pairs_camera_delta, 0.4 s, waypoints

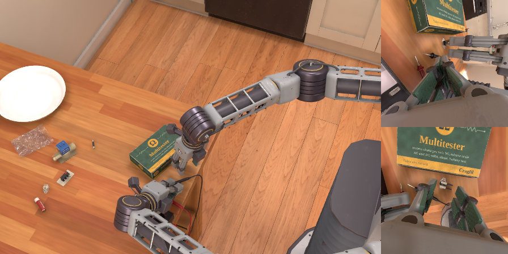R -14 105 1618, -14 48 86, 78 -48 40, 46. L -49 173 1568, 46 -21 86, 31 -87 -38, 0. Camera 1429, -1 -58 -82

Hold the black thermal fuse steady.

R: position x=-14 y=-9 z=+20 | L: position x=+1 y=-1 z=+1
